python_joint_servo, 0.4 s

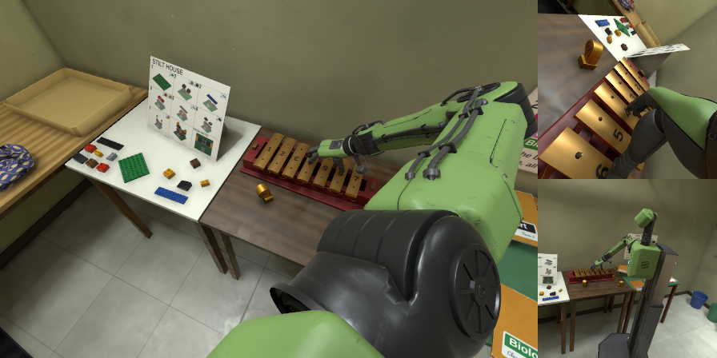R joints -50 85 78 12 61, 346 -596 108, 9 -25 -96, 94 34 0, 96, tips 16 -12 123, 24 105 124, 6 105 125, -10 40 66. Torso joints 751. Base. Head -46 53. Camera 102 -54 759, 42 -43 -80, -72 -70 0
arm.servo_j([-0.879, 1.490, 1.359, 0.215, 1.059])
arm.gripper.move(0.096)
arm.move_thumb(0.016, -0.012, 0.123)
arm.move_index(0.024, 0.105, 0.124)
arm.move_middle(0.006, 0.105, 0.125)
arm.move_ring(-0.010, 0.040, 0.066)
torso.move(0.751)
base.move(0.000, 0.000, 0.000)
head.move(-0.801, 0.921)

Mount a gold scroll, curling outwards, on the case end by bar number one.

arm.servo_j([-0.888, 1.548, 1.400, 0.190, 1.197])
arm.gripper.move(0.074)
arm.move_thumb(0.015, 0.005, 0.124)
arm.move_index(0.024, 0.091, 0.125)
arm.move_middle(0.007, 0.093, 0.125)
arm.move_ring(-0.010, 0.041, 0.065)
